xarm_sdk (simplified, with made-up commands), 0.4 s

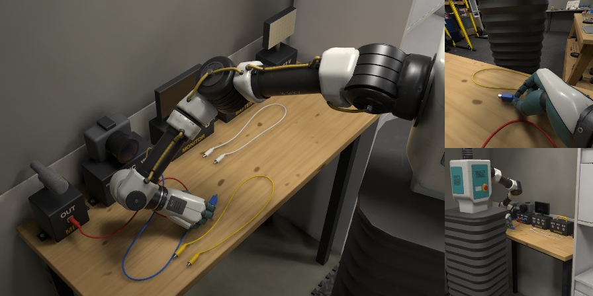R 37 -501 16, -62 21 -75, 19 97 12, 0, tips 15 39 124, 16 56 125, 7 44 68, -10 41 60, -21 40 54. Base. Camera 791 -148 1018, -67 -28 -69, -39 92 1
arm.set_servo_cartesian([37.5, -500.9, 15.6, 171.3, -40.5, 174.5])
arm.set_gripper_position(0)
arm.move_thumb(15.0, 38.9, 124.0)
arm.move_index(16.0, 56.4, 125.2)
arm.move_middle(6.7, 43.7, 67.5)
arm.move_ring(-9.6, 41.2, 59.6)
arm.move_little(-21.1, 40.0, 54.3)
base.move(0.0, 0.0, 0.0)

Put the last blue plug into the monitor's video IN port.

arm.set_servo_cartesian([56.3, -506.9, 25.2, 179.2, -40.7, 175.5])
arm.set_gripper_position(4)
arm.move_thumb(15.4, 44.5, 122.2)
arm.move_index(16.7, 51.2, 123.5)
arm.move_middle(6.6, 43.6, 67.2)
arm.move_ring(-9.7, 41.7, 59.3)
arm.move_little(-20.8, 39.9, 54.6)
base.move(0.1, 0.1, 0.0)
